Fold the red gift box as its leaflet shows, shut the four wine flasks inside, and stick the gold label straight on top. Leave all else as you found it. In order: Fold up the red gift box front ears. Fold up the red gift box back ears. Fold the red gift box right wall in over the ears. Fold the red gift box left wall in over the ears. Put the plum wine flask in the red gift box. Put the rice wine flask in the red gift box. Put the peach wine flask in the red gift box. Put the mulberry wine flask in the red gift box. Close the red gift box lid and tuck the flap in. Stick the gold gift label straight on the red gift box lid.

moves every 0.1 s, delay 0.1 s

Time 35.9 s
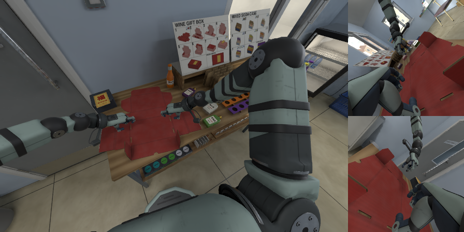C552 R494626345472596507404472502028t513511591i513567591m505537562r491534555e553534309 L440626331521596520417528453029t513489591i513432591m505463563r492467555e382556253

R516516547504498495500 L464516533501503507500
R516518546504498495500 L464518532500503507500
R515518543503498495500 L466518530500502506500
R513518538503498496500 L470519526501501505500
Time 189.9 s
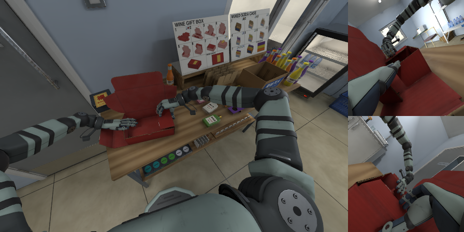C552 R483623345450586488417449480063t530470591i518546605m502545606r489546602e578569316 L432641327539591484412532465023t539411562i522380582m504371586r485374574e388569266

Rt503502502m503500498 L500500500500500500500r500501501
Rt498505505 Lr500502503
Rt496507505m503501497 Lr500502504
Rt497507505m502502498 Lr500502504
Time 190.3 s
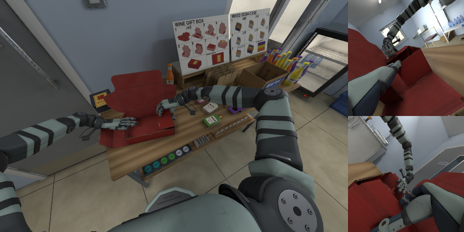C552 R483623345450586488416449480062t537471592i518546605m504545605r489546602e578569316 L432640327540591485412533465023t540412563i522380582m504371586r485374573e388569265

R500499499t500506504m500502500 Lr499502504
R500501499501500498500t503503501m499501502 L501503497
R498506499502500491500t500498499i500499500m498500502 L501507495498500501500t499500500r500502503
R497511498504500484500t496493496 L501510494496500501500r500501503
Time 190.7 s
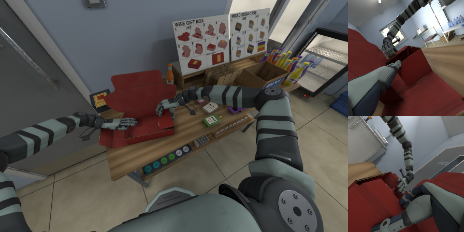C552 R483623345451586488416449480057t535477596i518546605m505547603r489546602e578568315 L432640327540591485412533465024t541412563i522380582m504371586r485376577e388569265

R498513498506500479500t497494496i499498499m499499500 L501510494r500501503
R499513499506500477500t498495496 Lt502501502
R500512500508501477500t501496496i499499500 L500510496t502501502
R501511500509501477500t503498497i500500501 Lr500502503
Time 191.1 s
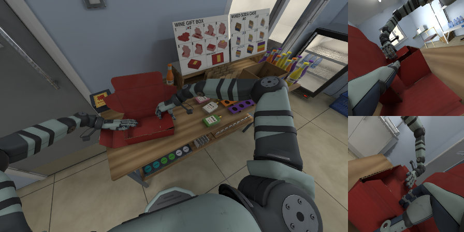C552 R483628345476597494406476477062t533471592i517545605m503546605r489546602e569558317 L432640327539591484412532465022t538410561i522380582m504371586r485377580e388569266

R503509499511501476500t502500500i501501501m500499501 Lt502502502
R503507499511501478500t500504504i502502501 Lr501502502
R502504499507501486500t499506506i502502500
Lt503502503r500499499
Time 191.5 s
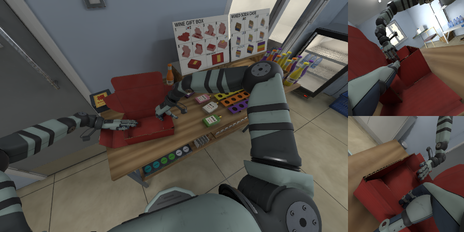C552 R486632346509599509403511477063t534470591i518546606m503546606r489546602e556547316 L432641327539591484412532465022t538410561i522380582m504371586r485379583e388569266

Rt498501502i499499499m500500499 Lr500500499
Rt496499500m500500498
Rt496498499m500499497 Lr500500499
R500502500503501495500t496496498m500498498 Lt503503503r500501501
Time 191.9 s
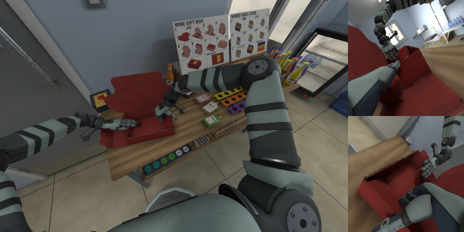C552 R486632346513599510404516478057t532477597i518546605m503546606r489546602e554545316 L432640327539591484412532465022t538410562i522380582m504371586r486379583e388569266

R502505501507501487500t499498499e477493498 Lt504503503
R503506501510502481500t498498498i500499500m500500501e465489495
R504506500511503478500e459488492
R504505500511503479500
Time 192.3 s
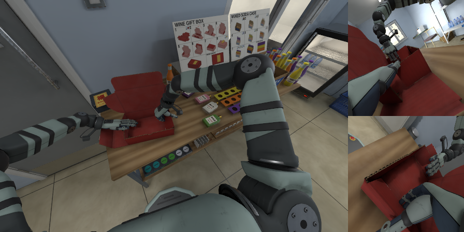C552 R487633346529594518407532481060t529473595i518546605m503545604r489546602e547542315 L432640327539591484412532465022t538410562i522380582m504371586r486380583e388569266

R504505500510503481500t488502503m500500502
R505505501509504482500t489504503 Lt505503502r499500500
R505505501509504482500t489503503i500498499m500499502
R506506502508504483500t491499498i500497498m500498501
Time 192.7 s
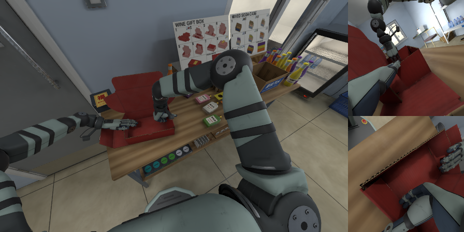C552 R489634346554579529420559491058t521476597i518546606m503547606r489546602e530539311 L432641327539590484412532465023t539411562i522380582m504371586r486380583e389569266

R507507502505504484500t495497498i500498499m501496500 Lr500499500
R508507503503504487500t494498497i500501501m501496499 Lt503502503
R509507503503503489500 Lr500498499
R509505502502502492500t492504502m499501498 Lt501501502
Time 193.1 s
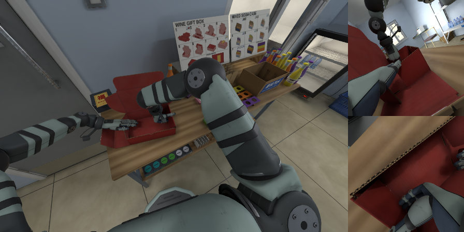C552 R491635347571562532434575500059t512473595i518544605m504545606r489546602e516542306 L432641327539591484412532465024t541412563i522380582m504371586r485378582e389569266

Rt492503502m498504498 Lt499501502
Rt492504501m497506498 L502508497
Rt494503500i500500499m499503500 Lr500498498
R504503501m501500501
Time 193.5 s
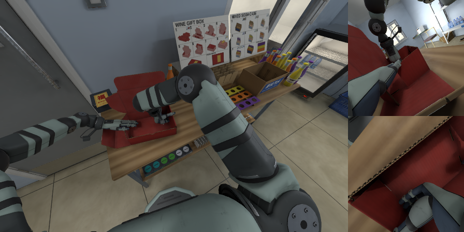C552 R492635347576556532440580503056t504478597i518547606m502547604r489546602e512543305 L432641327539590484412532465023t542411562i522380582m504371586r485379583e389569266

Rt501502501i500499498m502497501
L501510497t499501503r500499498
R504502501500499500500 L502511497
R505501501t510496499i500498501m500498501 L502512497r500499498
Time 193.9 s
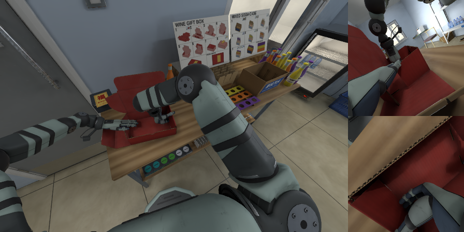C552 R492636347576557532440580503057t502478596i518546604m503547605r489546602e512543305 L432641327539590484412532465023t542411562i522380582m504371586r485377581e389569266

R506499501499499500500t516495498i499493499m500497501 L501513497t500502502r500501500
R507499502t514496499i499491499m500496502 L501514497t501503503
R508499503t507497498m500495500
R510499503t508498499i500496499m500494499 Lr500502502
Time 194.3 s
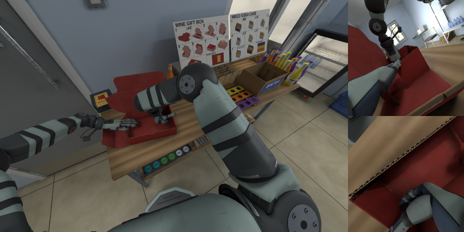C552 R492635348575557533439580501058t515474595i517543605m503547606r489546602e513543305 L432641327540590485412533465023t542411561i522380582m504371586r485378580e389569267

R509499503t513499498i501504501m500494497 Lt501503504r500501502
Rt516499498i501509502m500496496
R504500501t516501498m500501497 Lt499501502
Ri500507501 Lt501499499r500499500
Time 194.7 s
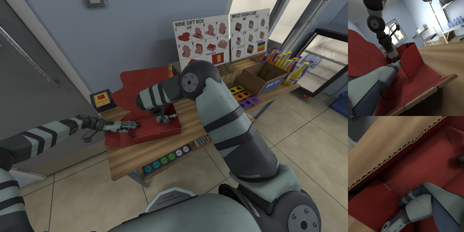C552 R495635348576556533440580501057t525472594i517541604m503542605r489546602e514542305 L432644326539590483412531464025t544413564i522380582m504371586r485379582e389571267

Rt501501501i500506500m500504501 Lt502498498
Rt497500502m500502502 Lt503499498
Ri500502500 Lr500500499
R501500500t498499500i500498500 Lr500499498
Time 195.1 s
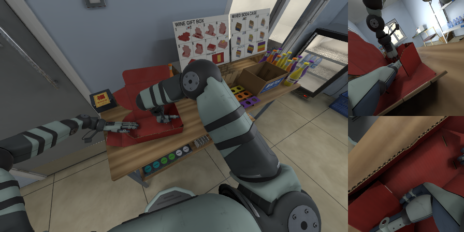C552 R495635347576557533440580501062t535473594i518549605m503545604r489546602e514541305 L432644325539590482412531464025t545413563i522380582m504371586r485378582e389570266

Ri500494500 L501499500
R502501500m500501501 L502497501501500500500r500499499
Ri500493499 L502497501
Rt499498499i500495499
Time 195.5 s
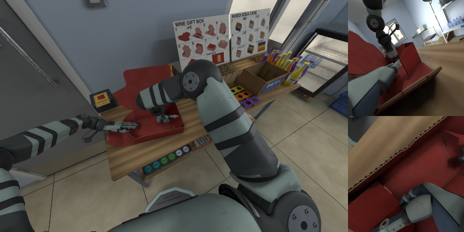C552 R495635348576557533440580501059t533474595i518546606m503545605r489546602e514541305 L432644326539590482412531464025t546413563i522380582m504371586r485379583e389570266

R502500499i500497499m500501500 Lr500498498
Ri500502500m500501499
Ri500506500
Ri499509501
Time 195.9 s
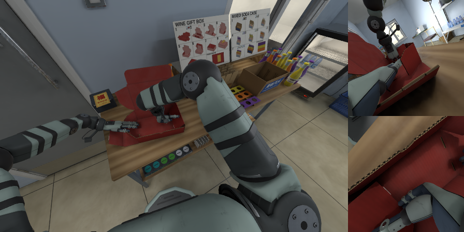C552 R495635348576557533440580501057t533474595i518542605m503546605r489546602e514541305 L433644326539590483412531465025t546413563i522380582m504371586r485378582e389570266

Ri499510501
R503500499i500504501m500499501
Ri500498500m500499502
R503499499i501495500
